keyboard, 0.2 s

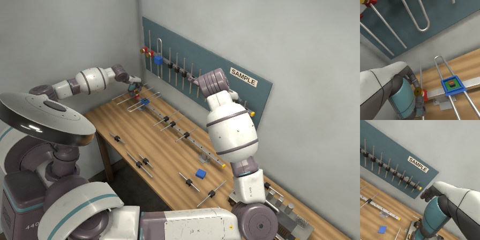R 199 706 784, 0 100 0, 73 0 68, 119, tips 21 -14 152, 30 130 154, 6 130 155. L -259 1111 1440, -1 100 0, -53 0 -85, 9, tips 24 -36 133, 26 -77 135, 9 -54 82. Base. Camera 1211, 3 68 73, 100 -4 0

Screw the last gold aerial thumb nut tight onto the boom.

L> x9 thumb 0 1 0 index 0 -1 0 middle 0 0 -1
